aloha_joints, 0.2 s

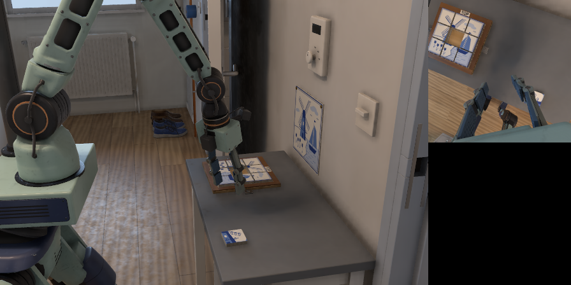R joints 4 24 14 128 8 19 -43, 441 103 93, 16 17 -97, 69 -72 -1, 64. Torso joints 363. Base. Camera 348 -938 631, 5 92 -38, 100 -6 -2
[0.070, 0.415, 0.247, 2.234, 0.146, 0.325, -0.749, 0.46, 0.363, 0.000, 0.000, 0.000]

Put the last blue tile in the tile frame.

[0.104, 0.398, 0.197, 2.270, 0.169, 0.286, -0.699, 0.46, 0.363, 0.000, 0.000, 0.000]
